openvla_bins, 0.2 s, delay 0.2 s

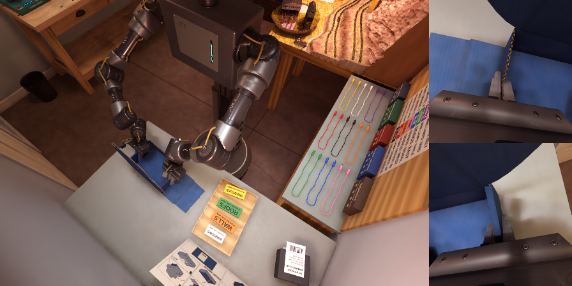R -405 78 1180, -22 71 67, -77 -54 33, 10. L -219 196 1114, -27 73 62, -77 -56 32, 3. Base. Camera 1088, -3 -48 -88

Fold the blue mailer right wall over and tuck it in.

127 131 131 123 125 130 16 128 128 128 128 128 128 1 128 128 128
